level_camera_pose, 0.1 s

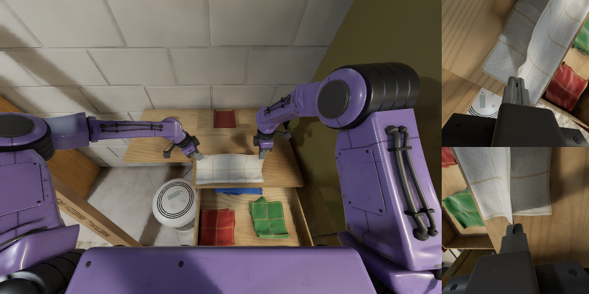R 195 594 374, 7 98 -20, 0 20 98, 2. L -100 591 367, 40 92 -1, 37 -17 -91, 2. Base. Head 0 54. Camera 1530, 0 81 58, 100 0 0
R549648343507598480500520598002 L475648342540592499537483409002 B500500500 E500500

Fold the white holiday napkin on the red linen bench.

R549653348506597475500525597000 L475652346534594494547478414000 E500499
